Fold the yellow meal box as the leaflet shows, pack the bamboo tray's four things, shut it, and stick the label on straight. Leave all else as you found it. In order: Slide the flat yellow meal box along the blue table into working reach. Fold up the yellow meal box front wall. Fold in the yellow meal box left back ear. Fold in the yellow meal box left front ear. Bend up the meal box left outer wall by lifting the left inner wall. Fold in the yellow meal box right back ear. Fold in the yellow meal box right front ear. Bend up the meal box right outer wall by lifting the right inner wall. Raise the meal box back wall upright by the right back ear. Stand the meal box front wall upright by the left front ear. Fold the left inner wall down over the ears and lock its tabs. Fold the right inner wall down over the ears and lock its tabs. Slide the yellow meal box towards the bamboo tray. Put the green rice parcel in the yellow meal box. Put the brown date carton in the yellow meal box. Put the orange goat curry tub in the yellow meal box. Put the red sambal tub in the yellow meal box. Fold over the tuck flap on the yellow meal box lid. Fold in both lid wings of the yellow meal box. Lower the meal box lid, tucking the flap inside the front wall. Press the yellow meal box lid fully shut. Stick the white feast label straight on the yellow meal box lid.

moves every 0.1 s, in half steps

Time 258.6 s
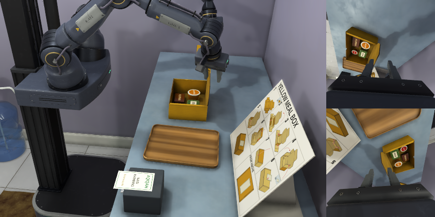C531 R548638533517590540410498543040e466558527 L556638616510590458597501524040e477559654

R490524514499500491500 L484524492499500496500
R493528517 L486528488
R499528516 L494528485
R500530514 L498532484
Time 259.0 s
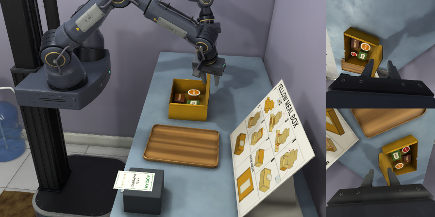C531 R547645537520590539410501543040e465557528 L554645613512590458597499524040e477559654

R499526513 L500528486
R499514508 L496514491
L496502498
hold
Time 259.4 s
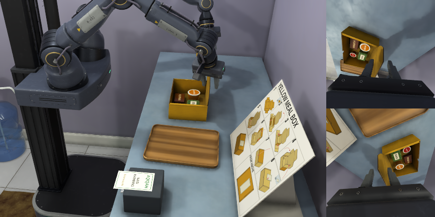C531 R547647539520590539410501543040e466558529 L554648611512590458597499524040e478560653

R497498500500500500461 L498498501500498500460
hold
hold
L497498500
